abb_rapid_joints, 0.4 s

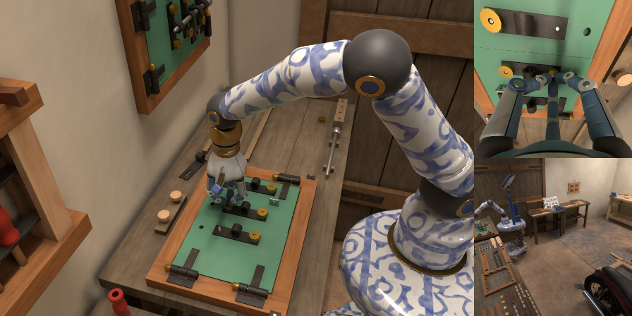R joints -30 32 -38 105 24 52 5, 509 1 867, -1 -1 -100, 91 -41 0, 7, tips 0 -11 146, 10 6 146, -10 6 146. Torso joints 463. Base. Camera 273 645 1557, 24 -73 -64, -95 -30 -1
MoveAbsJ [-29.8,32.2,-38.2,104.8,24.3,51.9,4.9], vmax, fine, tool0;
g_MoveTo 6.8;
Set_thumb [0.0,-11.0,146.2];
Set_index [10.2,6.2,146.5];
Set_middle [-9.8,5.7,146.5];
Set_torso [463.2];
Set_base [0.0,0.0,0.0];

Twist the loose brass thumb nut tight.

MoveAbsJ [-19.4,29.0,-24.4,104.7,14.9,49.8,-43.4], vmax, fine, tool0;
g_MoveTo 7.3;
Set_thumb [0.0,-11.0,146.5];
Set_index [10.4,6.0,147.2];
Set_middle [-9.9,5.7,146.4];
Set_base [0.0,-0.1,0.0];
